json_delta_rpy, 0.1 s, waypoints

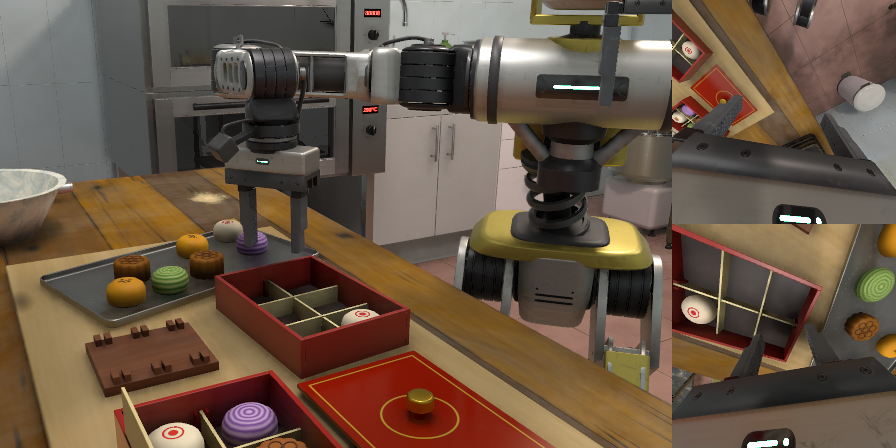R 332 -365 104, 0 1 -100, -12 -99 -1, 57. L 398 68 312, 0 0 -100, 0 100 0, 110. Base. Camera 1115 -53 386, -92 -27 -30, -28 96 1

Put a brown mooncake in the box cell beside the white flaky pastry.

{"right": {"position": {"x": -24.2, "y": -54.1, "z": -0.2}, "rotation": {"roll": -0.5, "pitch": -0.2, "yaw": -4.0}}, "left": {"position": {"x": 0.2, "y": 0.1, "z": 0.8}}, "base": {"forward": -0.1, "left": 0.1, "turn_left": 0.0}}
